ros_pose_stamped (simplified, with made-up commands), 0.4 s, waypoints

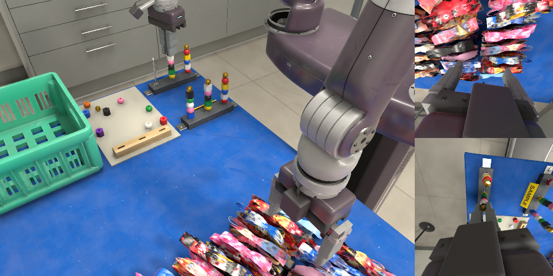R 265 -440 117, 0 0 -100, -29 96 0, 13. L 373 179 107, 0 0 -100, 0 -100 0, 94. Base. Camera 650 329 566, -41 -61 -68, -83 56 0
right_pose: {position: {x: 0.2648, y: -0.4398, z: 0.1173}, orientation: {x: -0.146, y: 0.989, z: 0.001, w: 0.001}}
right_gripper: {position: 0.0125}
left_pose: {position: {x: 0.3728, y: 0.1786, z: 0.1071}, orientation: {x: -1.000, y: 0.000, z: 0.001, w: 0.000}}
left_gripper: {position: 0.0940}
base: {forward: 0.0000, left: 0.0000, turn_left: 0.000}

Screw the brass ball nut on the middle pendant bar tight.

right_pose: {position: {x: 0.2645, y: -0.4400, z: 0.1176}, orientation: {x: -0.092, y: 0.996, z: 0.000, w: 0.002}}
right_gripper: {position: 0.0095}
left_pose: {position: {x: 0.3729, y: 0.1790, z: 0.1071}, orientation: {x: -1.000, y: 0.000, z: 0.000, w: 0.000}}
base: {forward: -0.0003, left: -0.0003, turn_left: 0.000}
